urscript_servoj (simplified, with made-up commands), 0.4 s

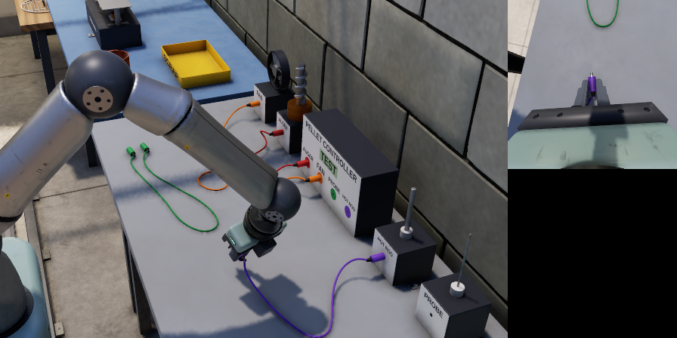R joints 15 36 1 100 27 63 -138, 520 -21 55, -16 47 -87, 95 31 0, 13. Torso joints 473. Base. Camera 184 -965 925, 30 77 -56, 93 -36 1
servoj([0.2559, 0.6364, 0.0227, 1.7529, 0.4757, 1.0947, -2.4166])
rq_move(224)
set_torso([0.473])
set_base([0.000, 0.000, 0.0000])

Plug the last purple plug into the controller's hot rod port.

servoj([0.1935, 0.5429, -0.0409, 1.8030, 0.6850, 0.9553, -2.0802])
rq_move(255)
